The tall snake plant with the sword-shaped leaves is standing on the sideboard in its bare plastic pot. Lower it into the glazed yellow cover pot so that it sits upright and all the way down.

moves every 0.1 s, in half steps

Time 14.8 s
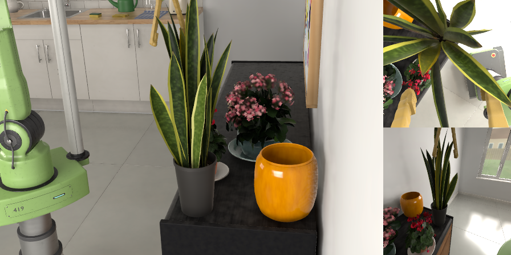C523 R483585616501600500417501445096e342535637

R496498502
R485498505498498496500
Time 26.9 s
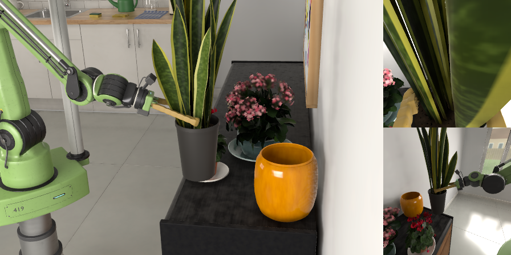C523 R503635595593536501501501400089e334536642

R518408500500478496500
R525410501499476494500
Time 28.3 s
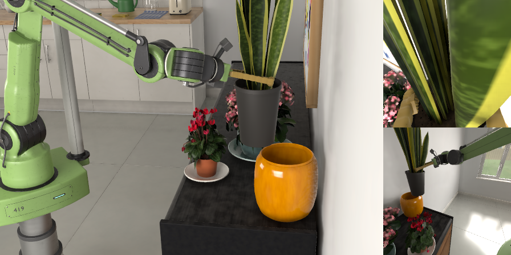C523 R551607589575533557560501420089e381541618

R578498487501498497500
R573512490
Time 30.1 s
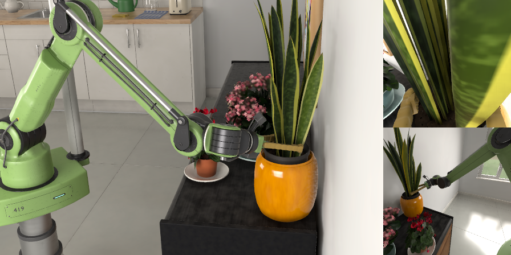C523 R571658586574533558561500421088e416562602

hold
R496490502502500499500
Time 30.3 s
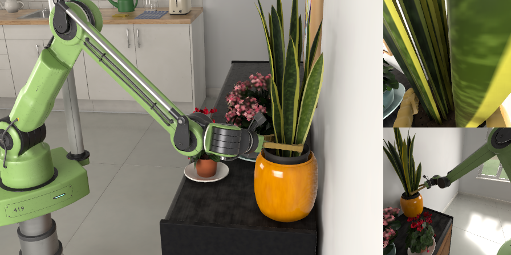C523 R571658586574533558561500421088e416562602

hold
R496494500
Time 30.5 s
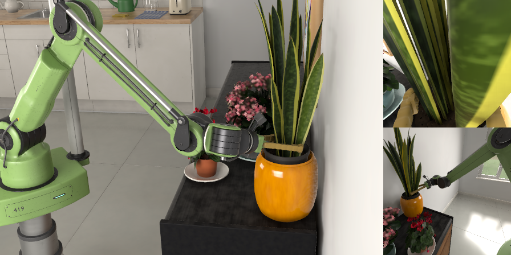C523 R571658586574533558561501421088e416562602

R494500501
R496508500
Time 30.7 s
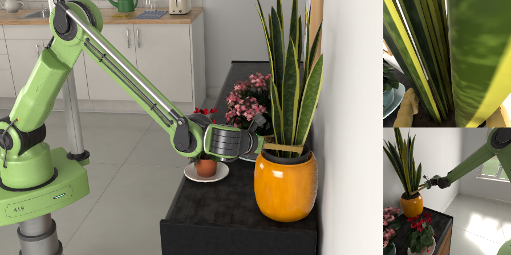C523 R570659586574533558561501421088e416562601

R496512502
R496514502
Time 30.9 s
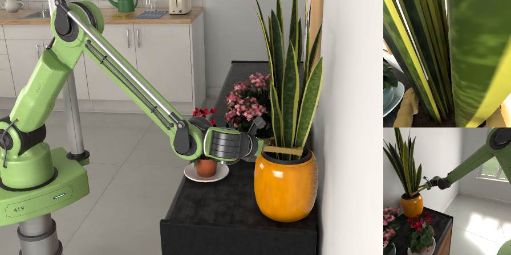C523 R571661586575533558561501421088e417563601

R496512502
R496508502
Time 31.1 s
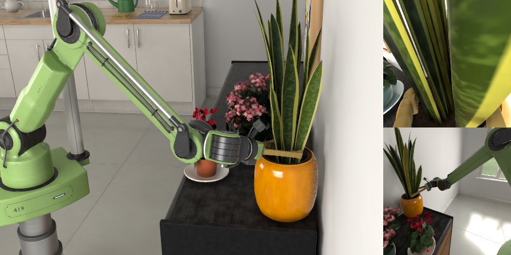C523 R571664586575533558561501421088e418564600

R496504502
R496502502
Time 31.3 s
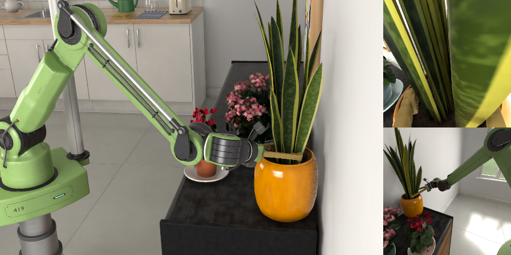C523 R571665586574533558561501421088e419565600

R496498502
hold
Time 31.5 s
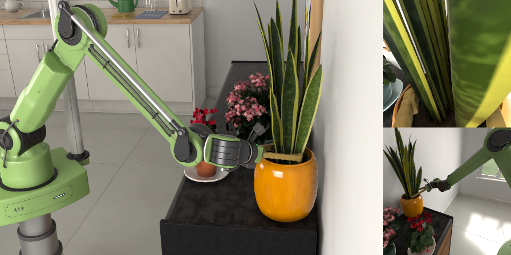C523 R570666586575532558561500421088e419565600

hold
R498498501500500500510
hold
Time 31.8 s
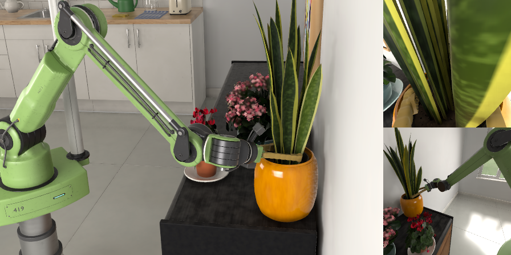C523 R570666586575532558561500421088e420565600

hold
hold
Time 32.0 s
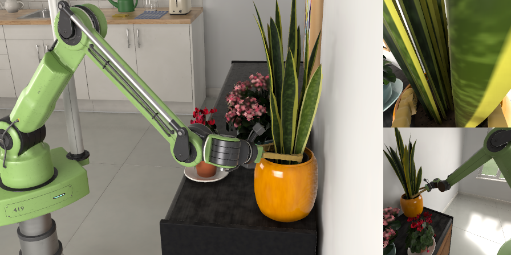C523 R570666586575532558561500421094e420565600

hold
hold
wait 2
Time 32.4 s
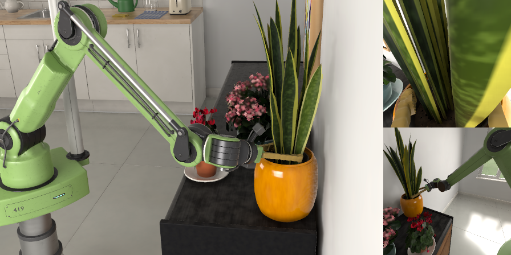C523 R570666586575532558561501421096e420565600

R492494497
R483490488
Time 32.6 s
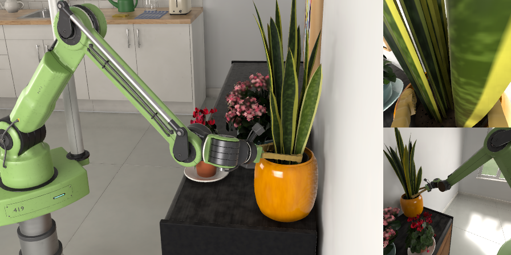C523 R569666585575532558561501421096e419565600

R466482476
R453476467
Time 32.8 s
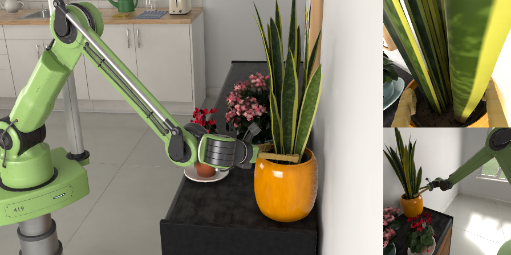C523 R565664582575532558561500421096e417563599

R436468453
R425466445
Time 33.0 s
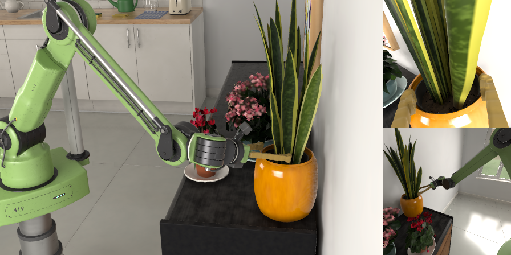C523 R558661576575532558561500421096e412561598

R426466447
R436470453
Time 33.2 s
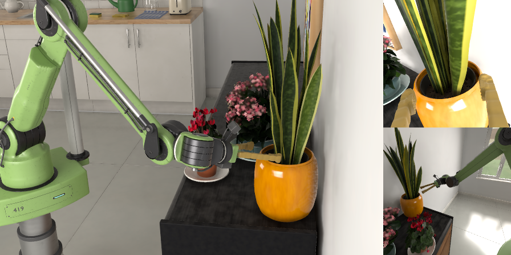C523 R550657571575532558561500421096e407558597

R455478466
R471484481
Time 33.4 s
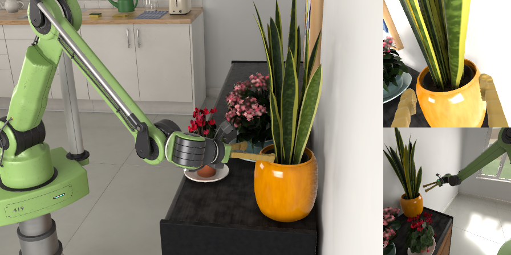C523 R546655567575532558561500421096e403556596

R488492493
hold
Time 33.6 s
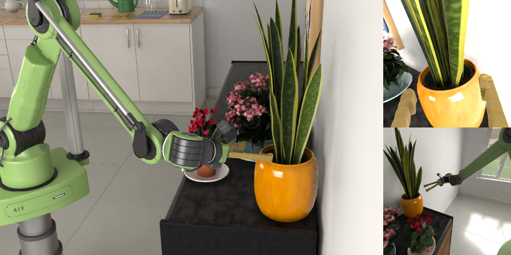C523 R545655566575532558561501421096e402555596

hold
hold
R499496503
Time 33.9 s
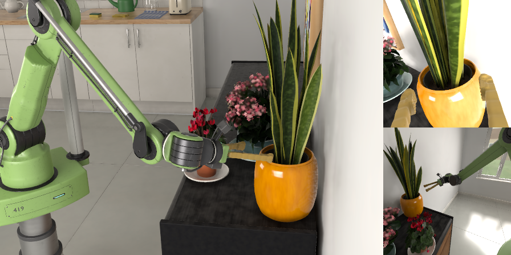C523 R545655566575532558561501421096e402556596

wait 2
R500496500
hold
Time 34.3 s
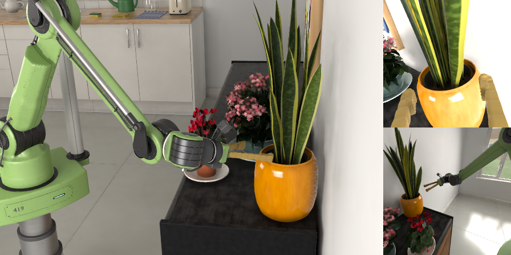C523 R545655566575532558561501421096e402555596

hold
hold
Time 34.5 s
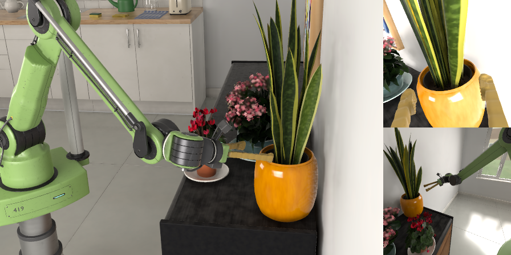C523 R545655566575532558561501421096e402555596

hold
hold
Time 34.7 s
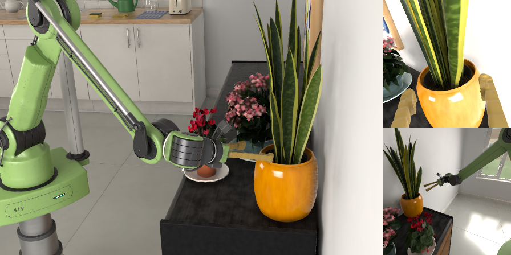C523 R545655566575532558561501421096e402556596

hold
hold
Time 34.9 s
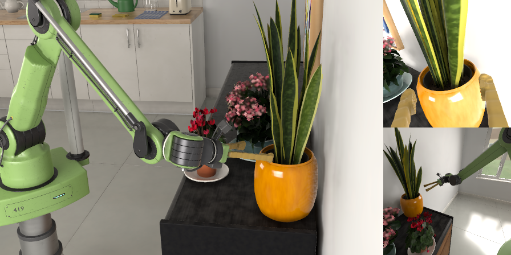C523 R545655566575532558561501421096e402556596

hold
hold
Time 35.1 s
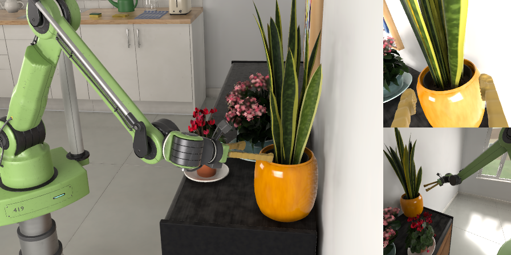C523 R545655566575532558561501421096e402556596

done
